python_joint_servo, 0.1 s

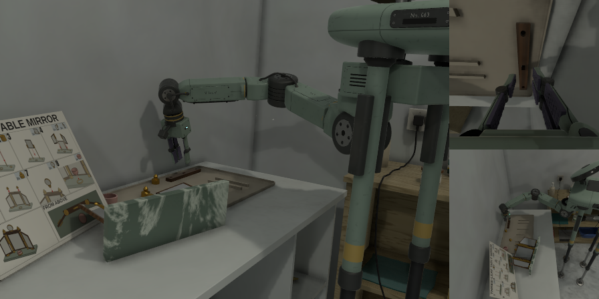R joints 13 103 -99 74 -91 96 -55, 823 170 75, 14 -31 -94, 91 41 0, 32. Torso joints 615. Base. Camera -483 946 428, 79 -58 -21, -58 -81 5
arm.servo_j([0.229, 1.797, -1.729, 1.296, -1.593, 1.683, -0.956])
arm.gripper.move(0.032)
torso.move(0.615)
base.move(0.000, 0.000, 0.000)

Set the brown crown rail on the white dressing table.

pass
